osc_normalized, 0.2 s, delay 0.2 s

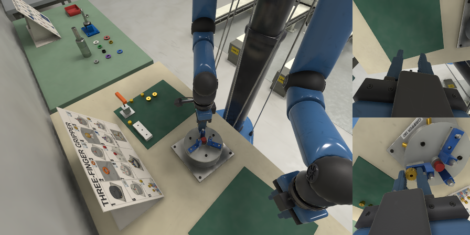R 394 73 129, 0 0 -100, 61 79 0, 25. L 489 426 223, 0 0 -100, -48 -88 0, 35. Base. Camera 730 321 763, -37 -44 -82, -72 69 -5

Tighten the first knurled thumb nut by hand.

[-0.001, -0.002, -0.001, 0.001, -0.004, -0.663, 0.67, 0.000, 0.000, 0.000, 0.000, 0.000, 0.000, 0.27, 0.000, 0.000, 0.000]
